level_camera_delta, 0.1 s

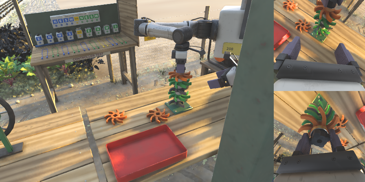R 201 441 924, 0 100 0, -23 0 -97, 51. L 333 440 778, -67 50 55, 63 0 78, 94. Base. Camera 1491, -3 52 85, 100 7 0

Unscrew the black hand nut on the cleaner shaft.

R498500500500441500491 L499500500500500500500 B500500500
